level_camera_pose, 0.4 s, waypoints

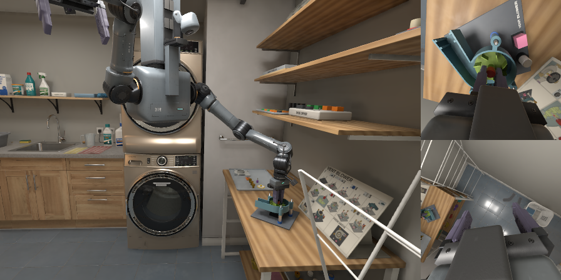R -280 -130 487, 30 90 -31, -72 0 -69, 94. L 376 528 1075, 0 100 0, 93 0 37, 21. Base. Camera 1515, 1 19 98, 100 -3 0
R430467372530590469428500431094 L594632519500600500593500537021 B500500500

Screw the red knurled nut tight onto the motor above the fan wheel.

L594632519501600500596499474000
